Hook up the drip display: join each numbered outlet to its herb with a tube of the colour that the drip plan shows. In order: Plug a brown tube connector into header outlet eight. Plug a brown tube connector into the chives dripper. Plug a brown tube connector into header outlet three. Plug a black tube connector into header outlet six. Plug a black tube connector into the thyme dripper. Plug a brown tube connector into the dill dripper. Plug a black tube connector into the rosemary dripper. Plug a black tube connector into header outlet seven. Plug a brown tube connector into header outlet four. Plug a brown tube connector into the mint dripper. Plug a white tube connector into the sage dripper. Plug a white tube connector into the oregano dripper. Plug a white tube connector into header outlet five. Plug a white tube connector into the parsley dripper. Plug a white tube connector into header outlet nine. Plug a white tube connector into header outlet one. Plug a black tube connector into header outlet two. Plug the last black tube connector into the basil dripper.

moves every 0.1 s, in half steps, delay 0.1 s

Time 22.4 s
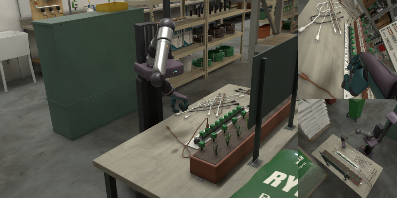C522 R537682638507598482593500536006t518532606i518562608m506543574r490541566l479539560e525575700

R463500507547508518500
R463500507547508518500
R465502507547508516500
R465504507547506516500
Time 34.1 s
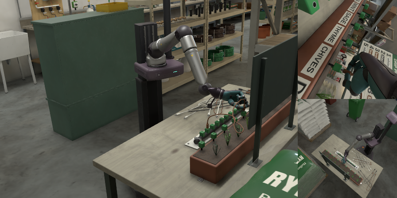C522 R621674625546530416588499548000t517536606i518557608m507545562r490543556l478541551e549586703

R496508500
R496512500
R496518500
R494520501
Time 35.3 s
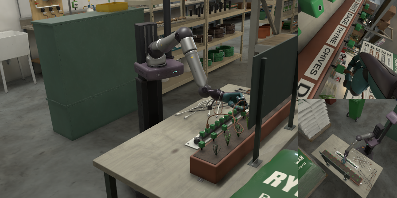C522 R621676625546530416588498548000t515536606i518557608m507545562r490543556l478541551e549588702

hold
hold
R494506503
R494500503t503511495i503486490
Rt501504498i501495497
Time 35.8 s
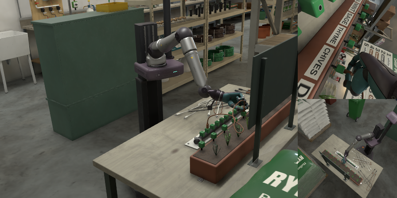C522 R621676625546529416588497548000t515536606i518557608m507545562r490543556l478541551e549589702

Rt500499500i500501500
Rt499496501i499503500
Rt499495501i499505500
Rt500495501
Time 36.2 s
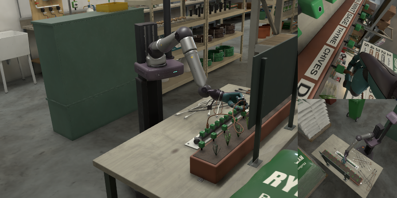C522 R621676625546530416588498548003t515535606i518559608m507545562r490543556l478541551e549588702

Rt500499499
Rt501500499i500502499m500499505r500498504l500500503
R496496504t502500500i500501500m500498507r500499503l500499503
R491496511t502499500m500499508r500498507l501498506
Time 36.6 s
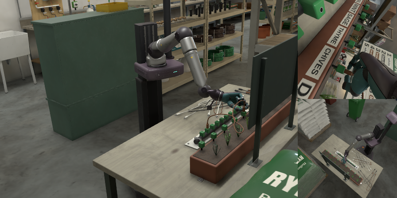C522 R621676625546530416588498548008t515531606i518563608m507545563r490543556l478541551e549588702

R486494521m500500506r500499504l500499504
R479492534t501499500m500500505r500500504l500500503
R474486544r500500502l500500502
R472466552r500500502
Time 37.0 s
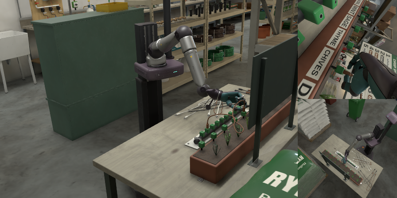C522 R619676628546530416588498548008t517530606i518564608m507544572r490541563l478540557e548586703

R472444552
R474424544r500500502l501500501
R477420534r500499501
R486440523r500499501
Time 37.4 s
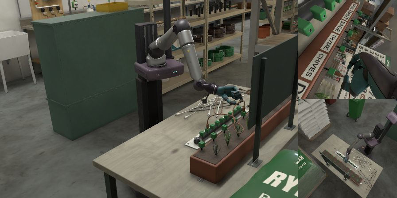C522 R615669636546530416588498548009t517530606i518564608m507543574r490541565l478539558e546576707

R491466511l500500501
hold
hold
hold
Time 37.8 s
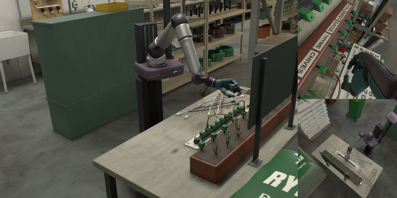C522 R614661638546530416588498548009t517530606i518564608m507543574r490540566l479539560e544570711

R498498502
R491498507t500502500i500498499
R481498516t501504499i501496498m500500498r500500498l500500498
R463498531t500501499i500498499m499500500r500500501l501500500
R446498546t500503499i500497499m500500499r500500499l501500499
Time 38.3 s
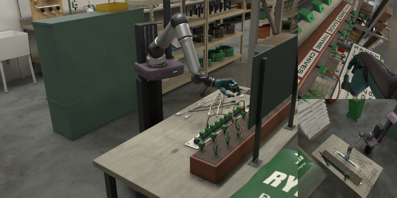C522 R612661640546530416588498548005t518532606i518562607m507543573r490540565l478539559e543569712

R429498560t500499501i500501501m500500502r500500501l500500501
R413498575t500499501i500501501
R407500581
R409500579
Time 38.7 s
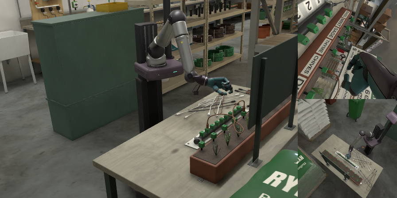C522 R603661648546530416588498548005t518532606i518562607m506543574r490540566l479539559e540565714

R427498562
R455498538
hold
hold
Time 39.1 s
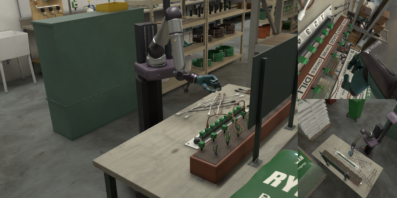C522 R591661659546530416588498548006t518532606i518562608m506543575r490540566l478539560e536560717

hold
hold
B500501504
B500506515
